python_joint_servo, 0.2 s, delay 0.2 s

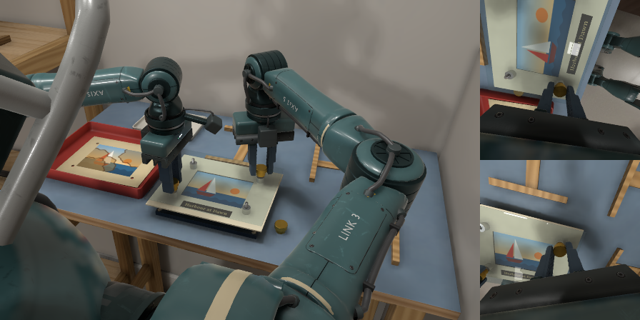R joints 91 21 -85 68 -91 96 19, 565 -120 70, 0 -1 -100, 46 -89 1, 24. L joints 90 18 -83 89 -90 97 -20, 466 31 70, 0 0 -100, -100 2 0, 24. Torso joints 324. Base. Camera -81 -269 546, 79 24 -57, 30 -95 2
right.servo_j([1.593, 0.368, -1.476, 1.184, -1.596, 1.682, 0.340])
right.gripper.move(0.024)
left.servo_j([1.566, 0.316, -1.443, 1.558, -1.575, 1.695, -0.344])
left.gripper.move(0.024)
torso.move(0.324)
base.move(0.000, 0.000, 0.000)

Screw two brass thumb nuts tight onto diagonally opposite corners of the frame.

right.servo_j([1.623, 0.371, -1.519, 1.190, -1.562, 1.656, 1.311])
right.gripper.move(0.021)
left.servo_j([1.570, 0.312, -1.438, 1.551, -1.570, 1.704, -1.313])
left.gripper.move(0.021)
torso.move(0.320)
